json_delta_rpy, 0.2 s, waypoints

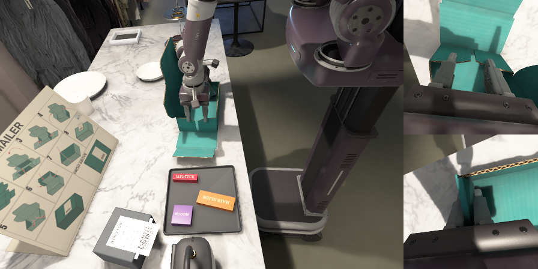R 417 -90 30, -42 -7 -91, 2 100 -8, 16. L 453 138 86, 2 -1 -100, 100 -1 2, 50. Base. Camera 325 761 663, 13 -68 -73, -99 -10 -8

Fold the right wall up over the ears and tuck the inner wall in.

{"right": {"position": {"x": -3.1, "y": -3.9, "z": -16.0}, "rotation": {"roll": -1.4, "pitch": 1.3, "yaw": -0.3}, "grip": 0.10}, "left": {"position": {"x": -1.8, "y": 0.6, "z": -5.4}, "rotation": {"roll": 0.2, "pitch": 0.5, "yaw": -0.1}, "grip": 0.54}, "base": {"forward": 0.0, "left": 0.1, "turn_left": 0.0}}
